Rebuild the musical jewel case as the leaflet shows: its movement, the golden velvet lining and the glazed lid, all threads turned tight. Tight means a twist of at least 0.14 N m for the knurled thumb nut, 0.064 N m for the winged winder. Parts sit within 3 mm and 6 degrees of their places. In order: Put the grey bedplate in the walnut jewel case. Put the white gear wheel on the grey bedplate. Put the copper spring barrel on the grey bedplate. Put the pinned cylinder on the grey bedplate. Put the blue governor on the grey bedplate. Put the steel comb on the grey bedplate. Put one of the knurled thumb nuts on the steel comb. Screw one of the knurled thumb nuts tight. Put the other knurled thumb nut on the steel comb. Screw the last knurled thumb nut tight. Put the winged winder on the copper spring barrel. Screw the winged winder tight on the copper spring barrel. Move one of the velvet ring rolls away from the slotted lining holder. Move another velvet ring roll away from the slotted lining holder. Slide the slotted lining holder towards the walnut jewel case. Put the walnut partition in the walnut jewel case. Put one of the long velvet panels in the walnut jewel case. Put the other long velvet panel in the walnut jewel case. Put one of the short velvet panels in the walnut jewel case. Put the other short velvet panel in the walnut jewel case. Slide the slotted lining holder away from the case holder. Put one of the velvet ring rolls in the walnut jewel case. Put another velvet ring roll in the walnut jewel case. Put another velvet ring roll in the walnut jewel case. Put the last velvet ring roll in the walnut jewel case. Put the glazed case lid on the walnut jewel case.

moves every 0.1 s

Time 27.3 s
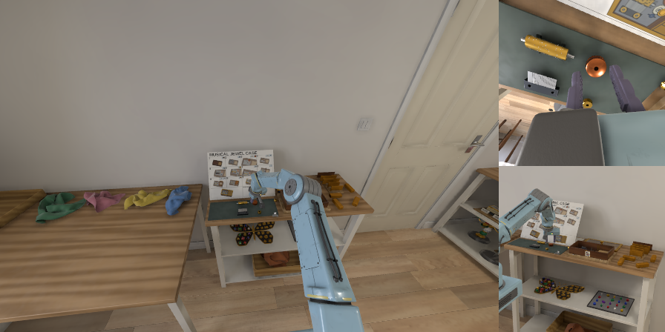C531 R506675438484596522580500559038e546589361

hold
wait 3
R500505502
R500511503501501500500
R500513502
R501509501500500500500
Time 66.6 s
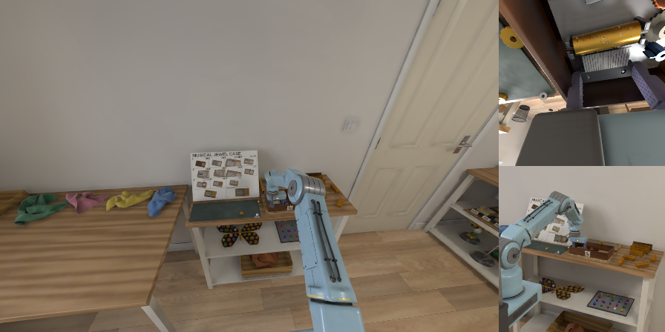C531 R534678431502600499599498510063e549588361

R500500499
R501500500
hold
R501501501
R500502500
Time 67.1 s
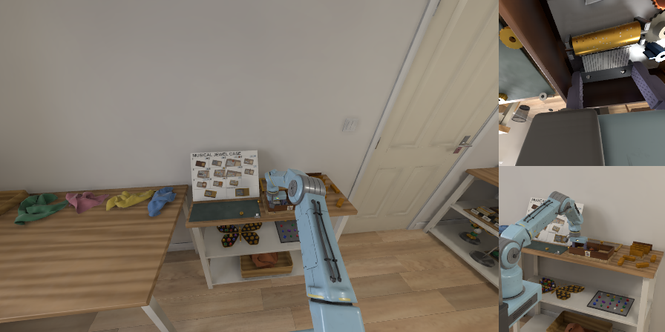C531 R534678431502600499599498510063e549589361

R500503500
R500503500
R500503500
R500504500
hold
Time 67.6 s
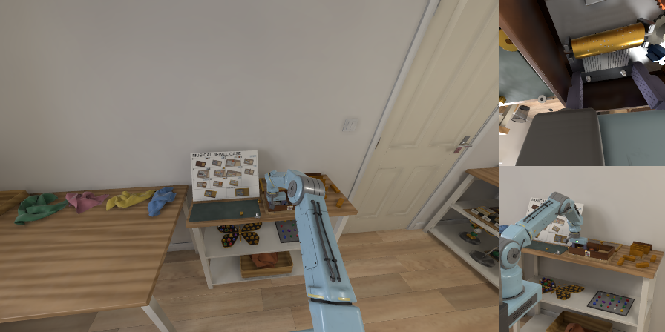C531 R534680431502600500599498510063e549589361

R500503500
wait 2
R499503500499501500510
R498503500499501500505
R498503500500500500500
hold
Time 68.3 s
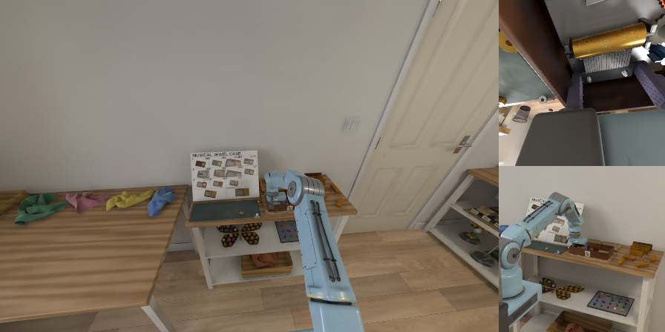C531 R534680432502600500600498510068e548590362

hold
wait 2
R499488500
R499474500500499500500
R499464500500496500500
R497465501500491501500
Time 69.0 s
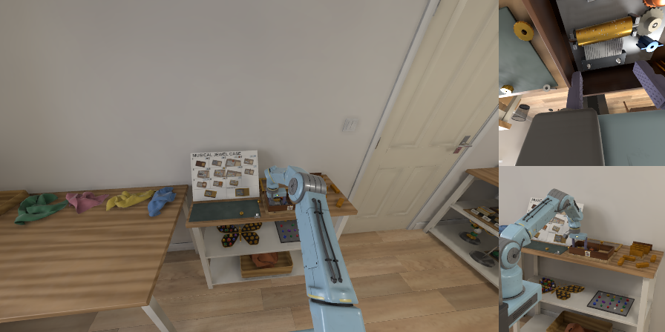C531 R533673432502600500599498511068e548584360

R493475504500483501500
R490486505499475501460
R487496507499468501500
R486500508500463501500
R486503508500462501500
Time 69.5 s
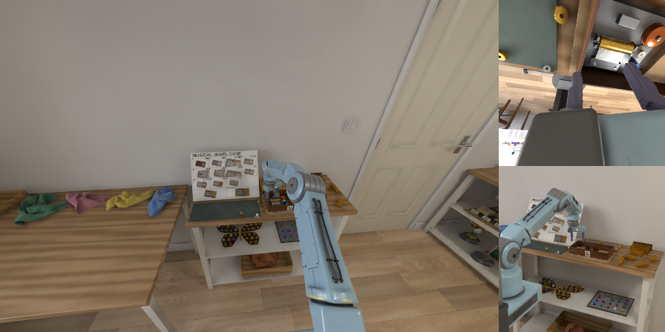C531 R528664434500600499582501558050e547585360

R485503508500461501500
R486503509501461501500
R486502509501461501500
R487503509501462501500
R487506508501465501500
